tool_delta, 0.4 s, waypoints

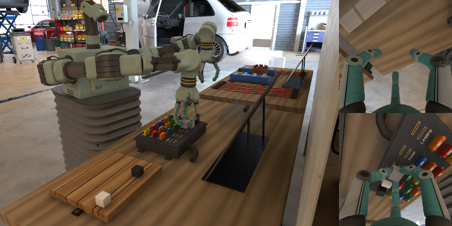R 61 383 943, -5 100 3, -87 -6 50, 24, tips 0 -18 144, 19 10 145, -18 11 145. L 187 293 1321, 0 100 0, -49 0 -87, 71, tips 0 43 146, 37 -22 146, -37 -22 146. Base. Camera 1334, 0 34 94, 100 1 0

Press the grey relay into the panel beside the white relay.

R500499502499500501501t500529482i458480462m542479462 L500500500500500500501i500500500m500500500 B500500500
